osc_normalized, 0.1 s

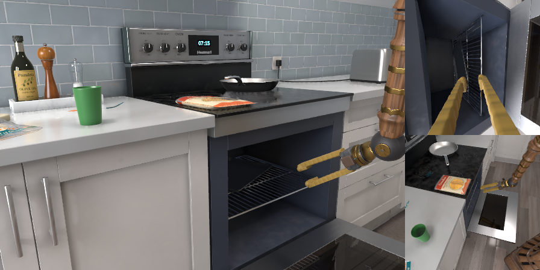R 930 182 139, 59 60 -54, -29 -46 -84, 40. Camera -234 379 575, 96 16 -24, 16 -99 -3

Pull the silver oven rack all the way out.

[0.028, 0.038, -0.102, 0.013, 0.036, -0.026, 0.43]
